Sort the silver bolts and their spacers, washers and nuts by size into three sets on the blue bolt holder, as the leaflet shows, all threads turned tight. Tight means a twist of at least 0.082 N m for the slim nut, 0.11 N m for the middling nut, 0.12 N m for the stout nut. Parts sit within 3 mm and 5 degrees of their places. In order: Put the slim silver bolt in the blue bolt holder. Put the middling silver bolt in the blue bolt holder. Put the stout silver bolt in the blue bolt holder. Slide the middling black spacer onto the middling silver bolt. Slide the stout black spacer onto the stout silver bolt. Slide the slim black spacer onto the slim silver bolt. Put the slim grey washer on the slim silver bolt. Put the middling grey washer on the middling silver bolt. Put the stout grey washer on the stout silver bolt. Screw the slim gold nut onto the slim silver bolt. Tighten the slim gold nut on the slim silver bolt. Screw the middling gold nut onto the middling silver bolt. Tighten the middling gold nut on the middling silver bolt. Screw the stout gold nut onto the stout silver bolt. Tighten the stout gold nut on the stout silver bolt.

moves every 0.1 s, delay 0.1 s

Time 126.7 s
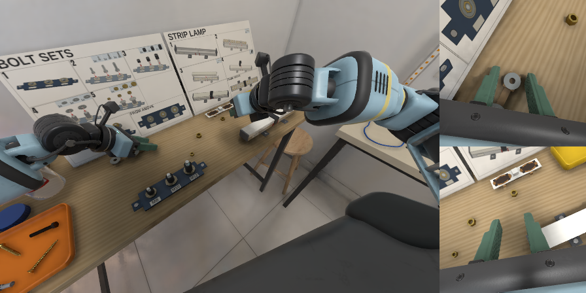C548 R514568347470571564591501542033e606545308 L443593336543573554578500438038e378552240 E480548

hold
L499500500500500500500
hold
L500500500500500500497
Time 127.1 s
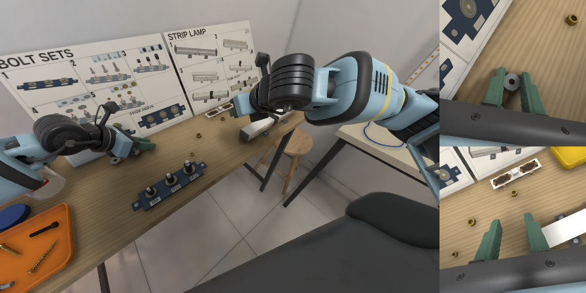C548 R514568347470571564591501542033e606545308 L442593336542573554579500438022e378552240 E480548

L501492497500501500500
L503479492500502500496
L507472480500504500508e492484491
L513474464499506500500
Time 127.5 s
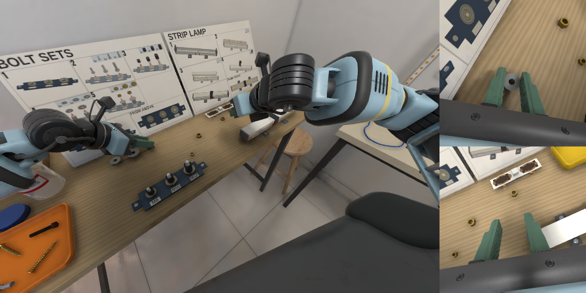C548 R514568347470571564591501542033e606545308 L443587333543573553578500437022e378550239 E480548

L516481453499508500500
L517488449500510500500
L518496448500510500500
L518502448500509500500e488499474
